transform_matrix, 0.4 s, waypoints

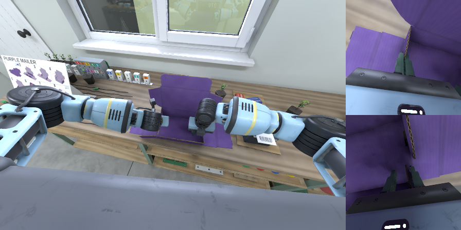R 466 -98 30, 9 -2 -100, -9 -100 1, 36. L 527 108 43, 59 -1 -81, -1 -100 0, 2. Base. Head 5 52. Camera 161 7 562, 62 5 -78, 9 -100 0
right matrix: 0.992 -0.087 0.094 0.466 -0.086 -0.996 -0.018 -0.098 0.095 0.010 -0.995 0.030; gripper: 0.036
left matrix: 0.806 -0.015 0.592 0.527 -0.014 -1.000 -0.005 0.108 0.592 -0.004 -0.806 0.043; gripper: 0.002
base: 0.000 0.000 0.000
head: 0.085 0.901

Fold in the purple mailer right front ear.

right matrix: 0.992 -0.087 0.096 0.441 -0.086 -0.996 -0.017 -0.055 0.097 0.008 -0.995 0.030
left matrix: 0.807 -0.015 0.591 0.527 -0.014 -1.000 -0.006 0.108 0.591 -0.004 -0.807 0.041; gripper: 0.000
